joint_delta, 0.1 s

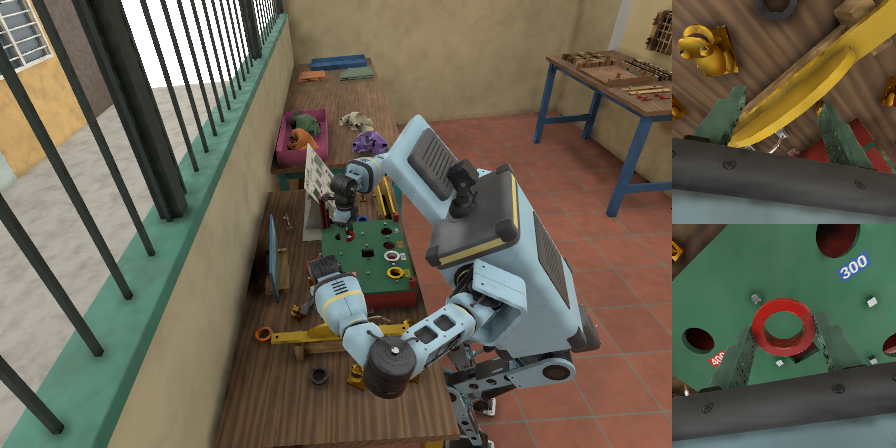R joints 136 24 -89 91 -80 96 71, 540 -93 161, 1 -1 -100, -7 -100 1, 57. L joints 146 63 -100 114 -77 94 -74, 465 314 150, -1 -1 -100, 82 -58 0, 71. Torso joints 293. Base. Camera 141 1036 1065, 30 -76 -58, -95 -31 -8

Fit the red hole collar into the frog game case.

R498423503465502495512491 L503544484454479506380500 T501 B500500500
